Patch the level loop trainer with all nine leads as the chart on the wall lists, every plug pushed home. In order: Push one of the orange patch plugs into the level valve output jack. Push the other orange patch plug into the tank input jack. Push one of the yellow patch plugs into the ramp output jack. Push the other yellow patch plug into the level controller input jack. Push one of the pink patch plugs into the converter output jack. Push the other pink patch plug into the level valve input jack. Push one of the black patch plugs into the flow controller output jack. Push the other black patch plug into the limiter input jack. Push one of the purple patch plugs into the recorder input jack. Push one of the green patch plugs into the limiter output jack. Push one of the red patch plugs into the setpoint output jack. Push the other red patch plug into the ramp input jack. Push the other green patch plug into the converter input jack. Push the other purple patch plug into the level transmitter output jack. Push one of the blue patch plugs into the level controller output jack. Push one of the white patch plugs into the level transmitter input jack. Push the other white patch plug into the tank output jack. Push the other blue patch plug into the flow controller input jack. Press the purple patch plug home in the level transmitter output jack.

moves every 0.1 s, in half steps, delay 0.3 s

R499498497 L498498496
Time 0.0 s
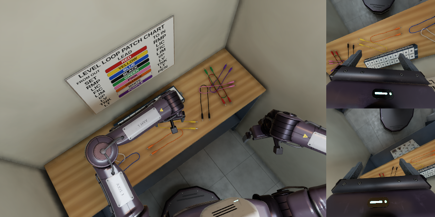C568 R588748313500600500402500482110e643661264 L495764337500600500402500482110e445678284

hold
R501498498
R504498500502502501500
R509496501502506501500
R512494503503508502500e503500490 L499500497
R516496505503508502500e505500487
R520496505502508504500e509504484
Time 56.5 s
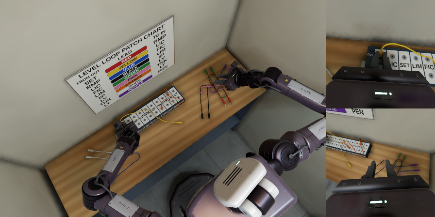C568 R557773398441570540557500582029e654712323 L426817353458568559581500558009e431719257

L499500497
L499498497500500500512
hold
L501496498
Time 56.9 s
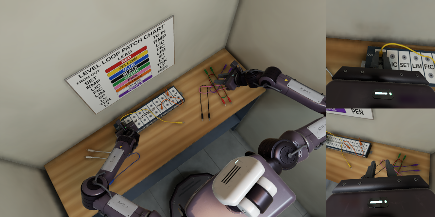C568 R557773399441570540557500582029e654713322 L426817353458569559582500558009e430719256

hold
hold
L499500497
L500498496
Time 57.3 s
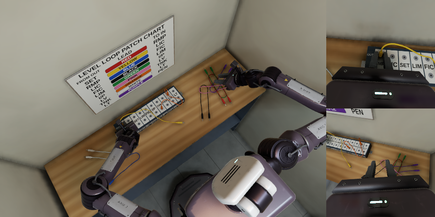C568 R557773399441570540557500582029e654713322 L426817353458569559582500558021e430719256

L506488490
L511474481
L521450468
R500498496 L530428455499498497508
L547422451499496481500
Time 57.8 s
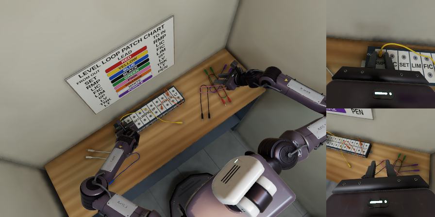C568 R557773399441570540557500582029e655713322 L427816353458570559582500558021e430718256

L559430453498492467500
L574448464495488456500e492482474
L586468476494484450500e501490498
L591480486491482448500
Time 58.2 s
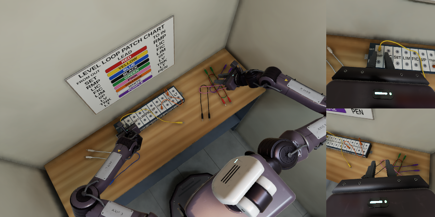C568 R557773399441570540557500582029e655713322 L434803344462572558581495559021e425712246

L596488491488484449500
L594492501486482453500
L591496514483480453500
L585502528480480454500
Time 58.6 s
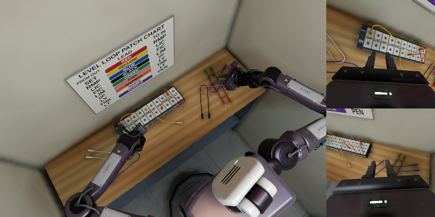C568 R557773399441570540557500582029e654713322 L449795339480583553570474566029e424710243

L579506539480482454500
L578510545478482455500e538522570
L575510546476480458500e544520572
L574516543472480461500
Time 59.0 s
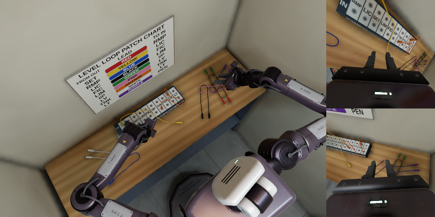C568 R557773399441570540557500582029e654713322 L471794342508592539545461581029e428713253

L571526537472480461500
L566542526471482462500
L559554518467482465500
L553560512467484469500
